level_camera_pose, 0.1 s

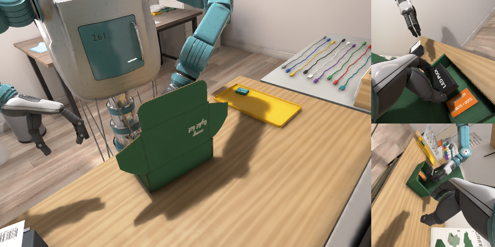R -318 357 433, 22 93 -28, 92 -10 37, 60, tips 15 9 125, 21 84 125, 4 84 125. L -86 416 529, 0 100 0, 82 0 57, 70, tips 16 -4 125, 21 -89 125, 5 -89 126. Base. Camera 537, -5 60 80, 100 8 0
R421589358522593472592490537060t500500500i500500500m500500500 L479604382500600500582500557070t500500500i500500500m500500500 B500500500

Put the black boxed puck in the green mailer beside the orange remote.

R421589358522593472592489537060t500501500 L473605379500600500582500557055t500484500i500511500m500505500
